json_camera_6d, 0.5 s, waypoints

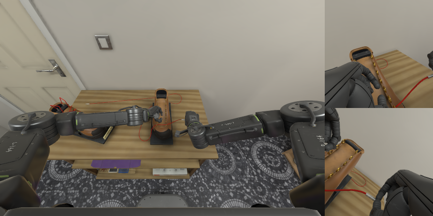R 130 64 654, -3 28 96, 8 -96 28, 0, tips 16 32 90, 16 43 91, 6 37 54, -9 36 48, -18 35 44. L -2 53 656, 53 55 64, -7 79 -61, 6, tips 15 -26 90, 15 -53 92, 6 -37 62, -8 -34 55, -18 -32 49. Base. Head 0 50. Camera 714, 0 -64 -77
{"right": {"position": [0.130, 0.064, 0.654], "rotation": [-0.997, -0.082, -0.004, 0.077, -0.958, 0.278], "gripper": 0.000, "thumb": [0.016, 0.032, 0.090], "index": [0.016, 0.043, 0.091], "middle": [0.006, 0.037, 0.054], "ring": [-0.009, 0.036, 0.048], "little": [-0.018, 0.035, 0.044]}, "left": {"position": [-0.002, 0.053, 0.656], "rotation": [0.844, -0.284, -0.454, -0.067, 0.786, -0.615], "gripper": 0.006, "thumb": [0.015, -0.026, 0.090], "index": [0.015, -0.053, 0.092], "middle": [0.006, -0.037, 0.062], "ring": [-0.008, -0.034, 0.055], "little": [-0.018, -0.032, 0.049]}, "base": [0.000, 0.000, 0.000], "head": [0.001, 0.874]}

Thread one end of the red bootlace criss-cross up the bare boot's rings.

{"right": {"position": [0.134, 0.038, 0.640], "rotation": [-0.988, 0.140, -0.071, -0.134, -0.988, -0.076], "gripper": 0.000, "thumb": [0.016, 0.035, 0.088], "index": [0.016, 0.040, 0.089], "middle": [0.006, 0.037, 0.055], "ring": [-0.009, 0.036, 0.048], "little": [-0.017, 0.034, 0.044]}, "left": {"position": [0.040, 0.037, 0.639], "rotation": [0.778, -0.430, -0.458, -0.034, 0.700, -0.714], "gripper": 0.007, "thumb": [0.015, -0.025, 0.090], "index": [0.016, -0.053, 0.092], "middle": [0.006, -0.037, 0.062], "ring": [-0.009, -0.034, 0.055], "little": [-0.018, -0.032, 0.049]}, "base": [0.000, 0.000, 0.000], "head": [-0.001, 0.873]}
